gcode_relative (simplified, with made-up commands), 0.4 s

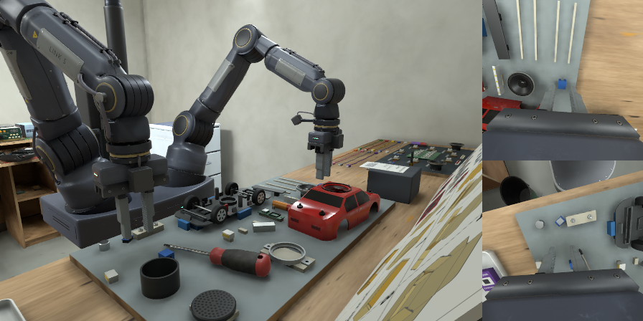R 418 -236 61, 0 0 -100, 15 99 0, 28. L 509 284 61, 0 0 -100, 0 100 0, 28. Base. Camera 881 -495 298, -64 74 -23, 76 65 -1

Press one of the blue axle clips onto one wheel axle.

T1 G91 G1 X47.3 Y11.1 Z19.1 A-0.4 B-0.2 C9.3 S28.3
